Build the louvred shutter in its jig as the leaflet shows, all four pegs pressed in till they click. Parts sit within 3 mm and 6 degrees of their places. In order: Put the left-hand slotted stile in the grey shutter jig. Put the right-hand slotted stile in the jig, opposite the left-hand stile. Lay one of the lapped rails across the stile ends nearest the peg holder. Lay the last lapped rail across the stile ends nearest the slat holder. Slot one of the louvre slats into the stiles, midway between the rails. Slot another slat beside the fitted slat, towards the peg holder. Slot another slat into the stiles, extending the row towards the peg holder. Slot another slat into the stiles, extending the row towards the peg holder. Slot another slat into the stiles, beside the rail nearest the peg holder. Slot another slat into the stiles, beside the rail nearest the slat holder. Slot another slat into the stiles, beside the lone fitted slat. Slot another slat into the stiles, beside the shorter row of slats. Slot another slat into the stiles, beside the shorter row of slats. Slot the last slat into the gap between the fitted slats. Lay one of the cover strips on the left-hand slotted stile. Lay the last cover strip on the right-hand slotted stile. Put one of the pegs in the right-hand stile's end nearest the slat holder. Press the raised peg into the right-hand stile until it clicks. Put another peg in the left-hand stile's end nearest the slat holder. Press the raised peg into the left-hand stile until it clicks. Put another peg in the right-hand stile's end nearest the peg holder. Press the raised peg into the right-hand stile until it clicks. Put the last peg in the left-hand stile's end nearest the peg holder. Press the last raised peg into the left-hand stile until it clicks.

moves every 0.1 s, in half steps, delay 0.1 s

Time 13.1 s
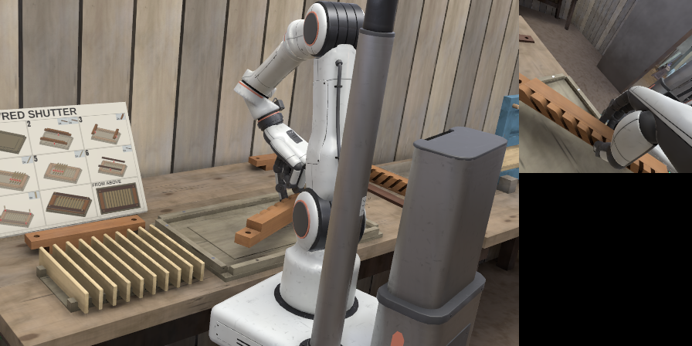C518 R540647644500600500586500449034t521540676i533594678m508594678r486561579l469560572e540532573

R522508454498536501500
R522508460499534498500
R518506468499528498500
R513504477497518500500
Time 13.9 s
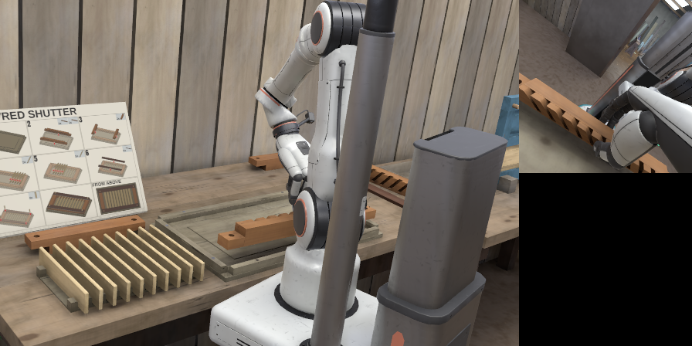C518 R546650633500600500564500423034t521540676i533594678m508594678r486561579l469560572e543531571

R502500499
R503512500502498499500t503537487i497478493
R506526501
R504530502502498499500
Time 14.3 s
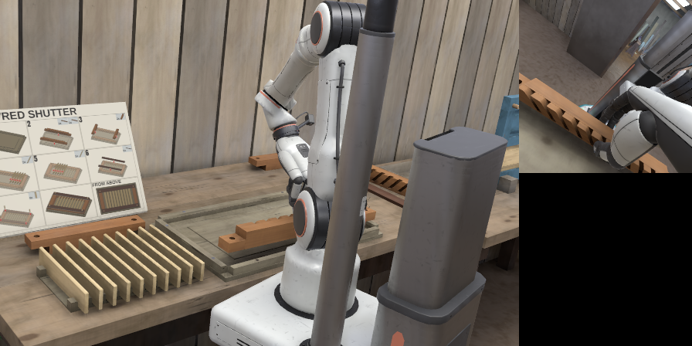C518 R546652633500600500565500424034t521539676i533594678m508594678r486561579l469560572e543531571

R503528500
R502522499502500499500
R503518498
R500514497
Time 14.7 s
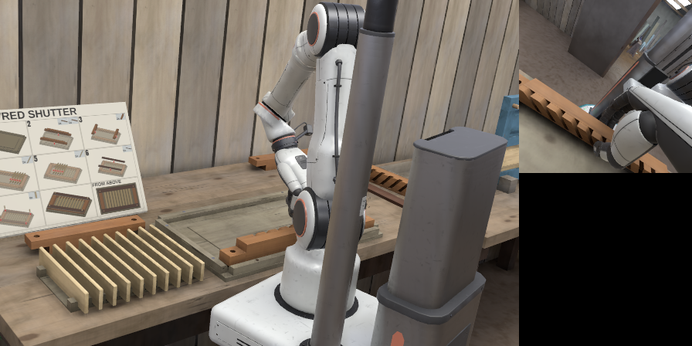C518 R547659634501600501565500424034t521539676i533594678m508594678r486561579l469560572e542532575

R500514497
hold
hold
hold
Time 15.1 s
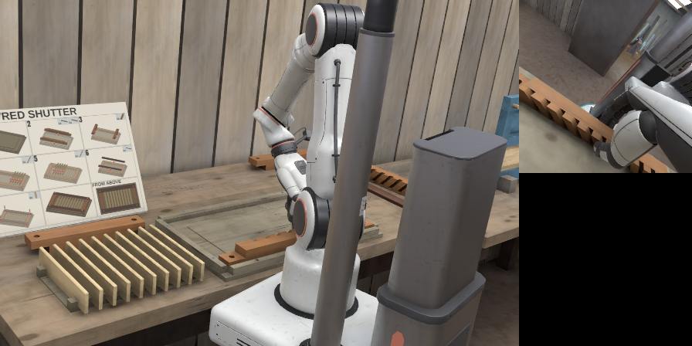C518 R547662633501600501565500424034t521539676i533594678m508594678r486561579l469560572e542533577

R502500499t501520495i499489497m500490497
Rt500501500i500499500m500499500
R502498499t500499500i500501500m500501500
Rt500499500i500502500m500502500
Rt500499500i500502500m500502500
Rt500499500i500503500m500503500
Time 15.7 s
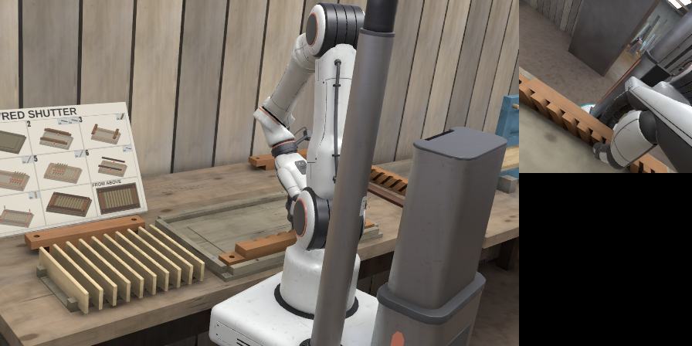C518 R547662633501600501565500424039t521536677i533596678m508596678r486561579l469560572e542533577

Rt501492500i500507500m500508500r500497504l501497503
Rt501492500m500506500r500496505l500498504
Rt501495500r500497510l501497508
Rl500499505
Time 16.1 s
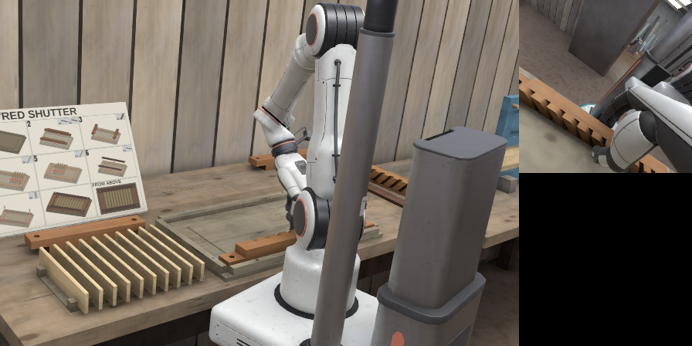C518 R547662633501600501565500424053t521529677i533603678m508603678r486558584l469557576e542533577

R500486500t500501500m501500500r500499505l501500503
R498460501i501500500r500500503l501500502
R490450513500490500500i501501500m500501500r500500503l501500502
R477456536500476500500m500501500r500500503l500500502
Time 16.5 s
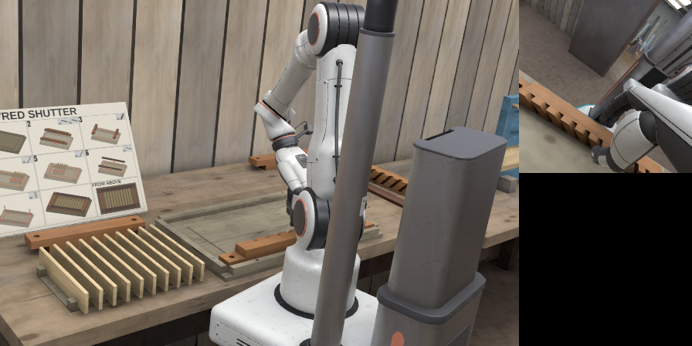C518 R547656634501600501566500425053t522529677i534603678m509603678r486557591l470556581e542532575

R465468553499468498500t500499500l500500502
R462476561499464498500
R463482563500462500500l501499502
R465486559500464500500
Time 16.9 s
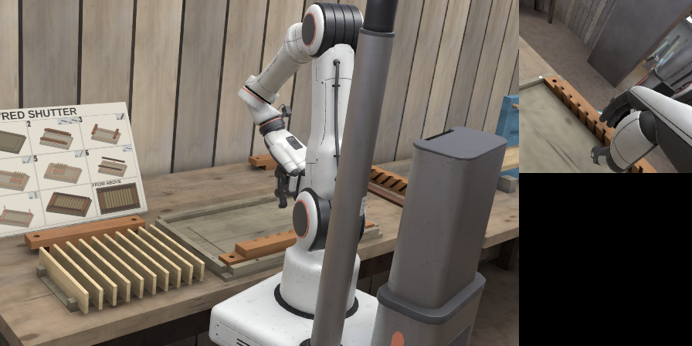C518 R539650645501600501582499443054t521529677i534604678m509604678r486557594l469556583e540533576

R463492560500464500500
R463500560501462502500
R463506560501462502500
R463510560501462502500
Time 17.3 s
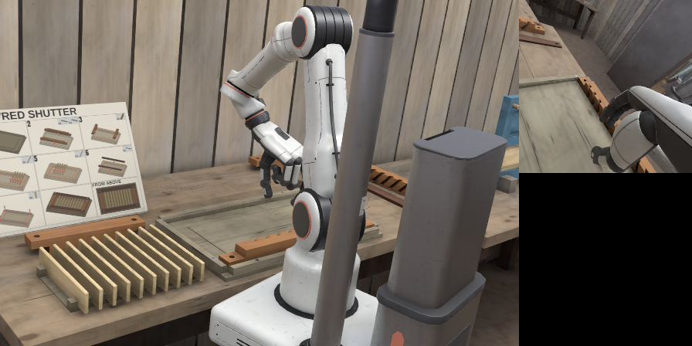C518 R531649659501600500595499468054t521529677i534604678m509604678r486557594l470555585e536535581

R462516561503464500500
R463520557503466500500
R468520550501468502500
R479516537501474502500
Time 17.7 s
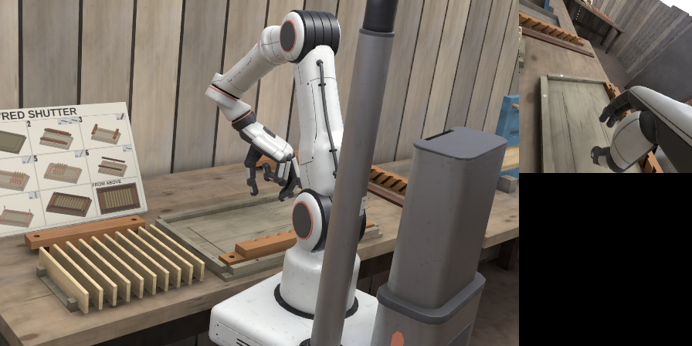C518 R523652672501600500600499495054t521529677i534604678m509604678r486557594l470555585e531538587

R486508524504484502500
hold
R500500500
R502500499500500500500
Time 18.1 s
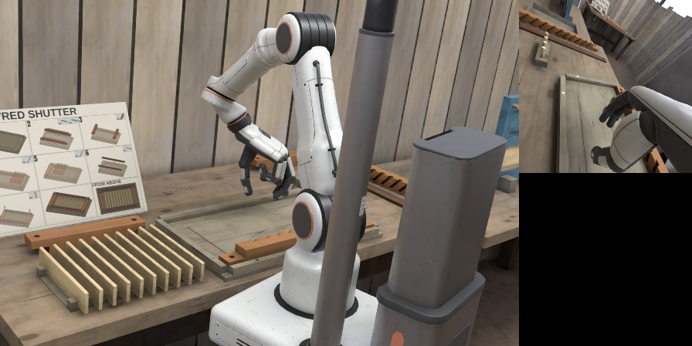C518 R520654676501600501600499504054t521529677i534604678m509604678r486557594l470555585e529540589

hold
hold
B499498499
B498491497
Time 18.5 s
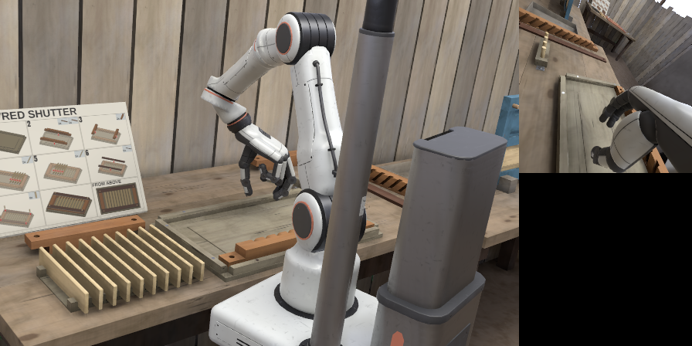C518 R520654676501600500600499504054t521529677i534604678m509604678r486557594l470555585e529540589

B496482495
B493472492
B490464490
B489456487
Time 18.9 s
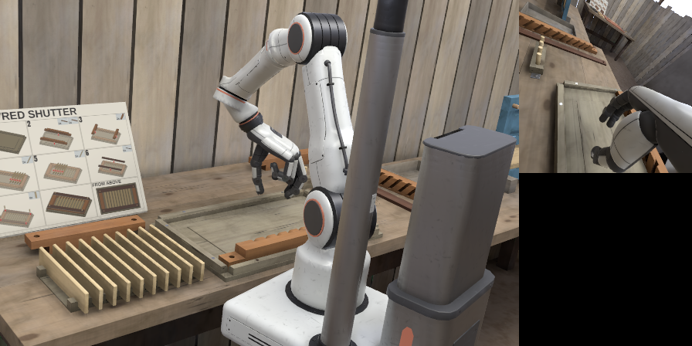C518 R530654683501600501600499502054t521529677i534604678m509604678r486557594l470555585e535540595

B487449485
B485443483
B484440482
B483436481
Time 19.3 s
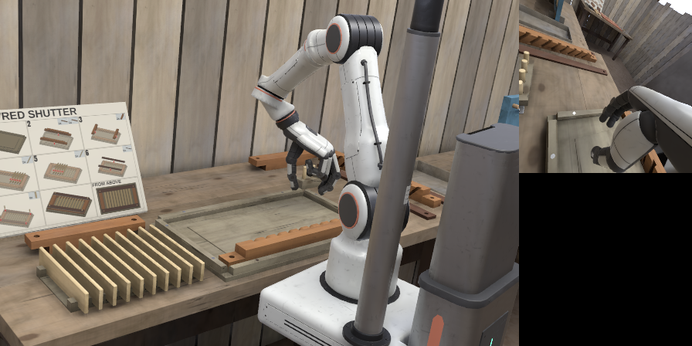C518 R556654698501600500600499497054t521529677i534604678m509604678r486557594l470555585e556540609

B483435481
B482434480
B483437481
B484439482
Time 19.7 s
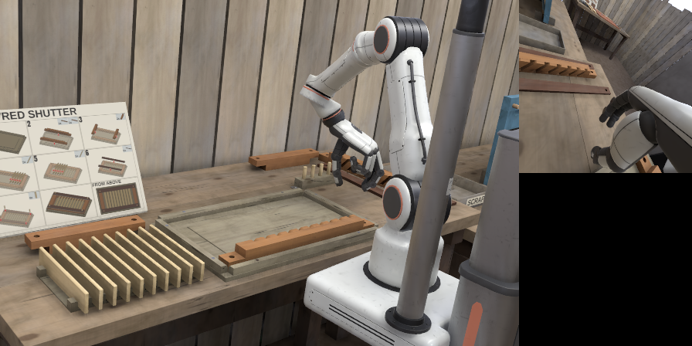C518 R590654716501600500600499491054t521529677i534604678m509604678r486557594l470555585e584540627

B486444483
B487449485
B488456487
B490463489
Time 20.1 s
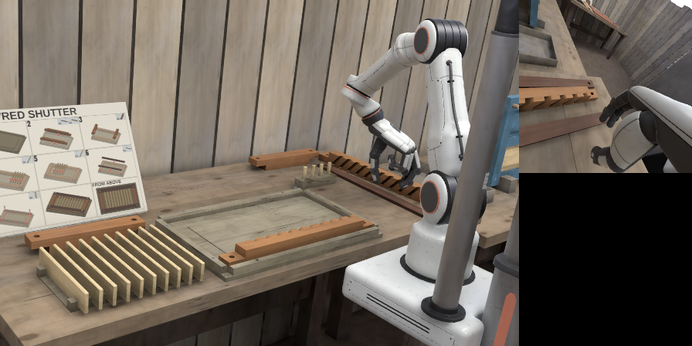C518 R619654729501600500599499487054t521529677i534604678m509604678r486557594l470555585e609540641

B493472491
B495480494
B497490497
hold
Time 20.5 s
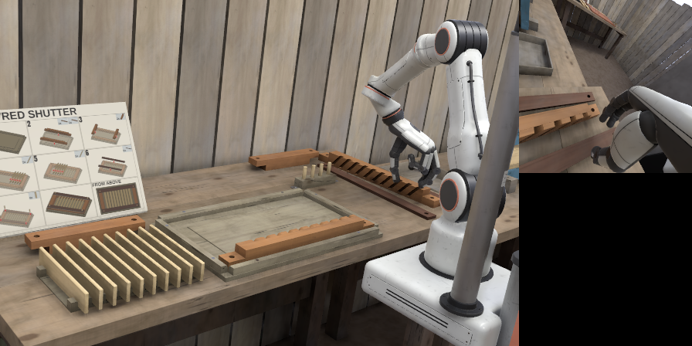C518 R633654735501600500599499484054t521529677i534604678m509604678r486557594l470555585e623540648

hold
hold
hold
R495496512500492500500
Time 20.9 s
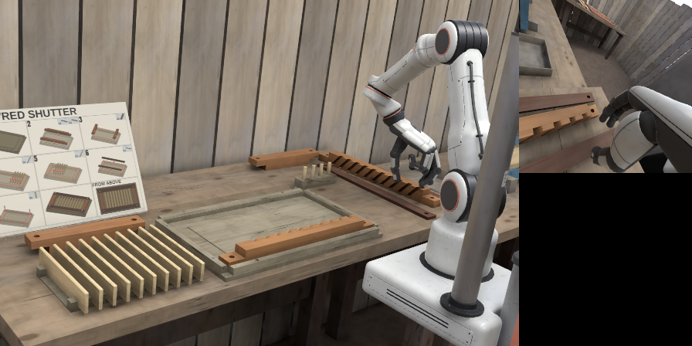C518 R633654735501600500599499484054t521529677i534604678m509604678r486557594l470555585e624540648

R490492528500484500500
R484490544500476500500
R480490554500470500500
R478490557502466501500
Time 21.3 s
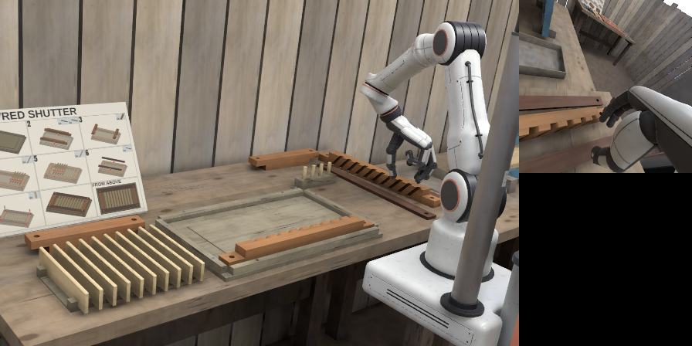C518 R630653742501600500600499498054t521529677i534604678m509604678r486557594l470555585e623541649

R478490557502466501500
R478492557502466501500
R477494559502466501500
R478496560502466501500
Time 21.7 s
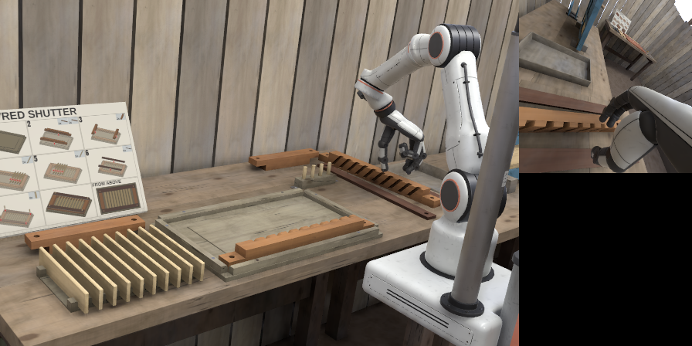C518 R625652755501600499597500524054t521529677i534604678m509604678r486557594l470555585e621543653

R479500559502466501500
R479504559503466503500
R478506557503466503500
R478506557503466503500
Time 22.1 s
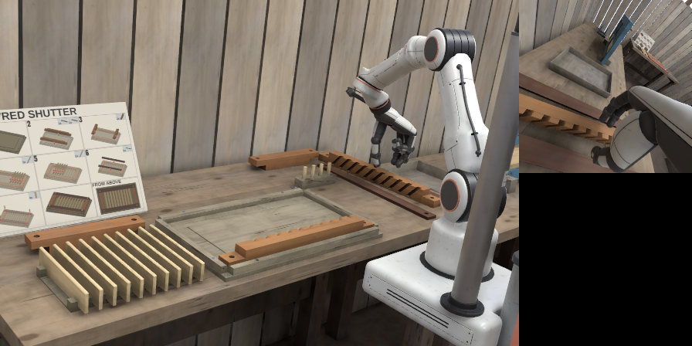C518 R620652769500600499587500549054t521529677i534604678m509604678r486557594l470555585e620546657

R482506553504470501500
R485504542504476501500
R488504529502482501500
R496500515502490501500
